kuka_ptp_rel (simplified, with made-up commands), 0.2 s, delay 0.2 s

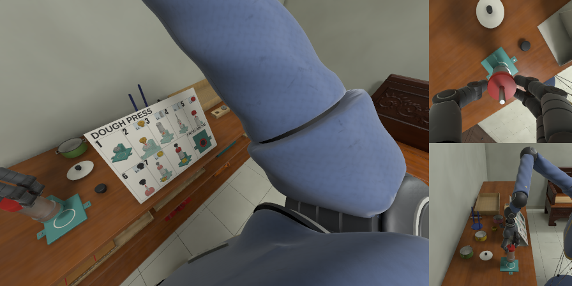R joints 129 -11 -105 100 -60 33 -39, 530 325 980, 0 0 -100, -44 -90 0, 49, tips 0 -35 176, 15 36 178, -15 37 178. Torso joints 537. Base. Camera 124 -42 1353, 58 -36 -73, -52 -85 0

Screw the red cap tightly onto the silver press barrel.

PTP_REL {A1 -0.87, A2 0.16, A3 0.93, A4 -0.26, A5 -1.54, A6 -0.55, A7 18.39}
GRIP(34.3)
SET_torso({t1 -1.3})
